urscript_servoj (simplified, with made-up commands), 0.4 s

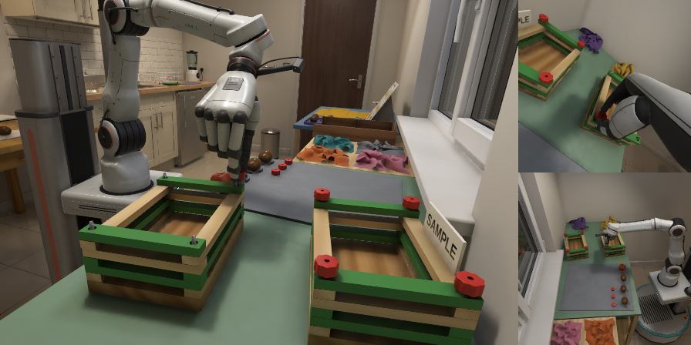R joints 21 7 97 -61 81 62, 531 -309 143, 0 0 -100, -6 -100 0, 9, tips 22 46 176, 22 89 178, 9 64 89, -15 61 79, -31 59 73. Torso joints 348. Base. Camera 689 -908 347, -18 93 -32, 98 20 4
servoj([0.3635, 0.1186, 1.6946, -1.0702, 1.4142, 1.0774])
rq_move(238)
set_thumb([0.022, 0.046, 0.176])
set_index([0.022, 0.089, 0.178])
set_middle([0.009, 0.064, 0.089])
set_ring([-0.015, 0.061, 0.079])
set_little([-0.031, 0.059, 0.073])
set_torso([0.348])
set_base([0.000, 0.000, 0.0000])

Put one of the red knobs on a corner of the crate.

servoj([0.3684, 0.1192, 1.7065, -1.0670, 1.3982, 1.0883])
rq_move(255)
set_thumb([0.023, 0.058, 0.173])
set_index([0.023, 0.076, 0.175])
set_middle([0.009, 0.064, 0.088])
set_little([-0.030, 0.058, 0.073])
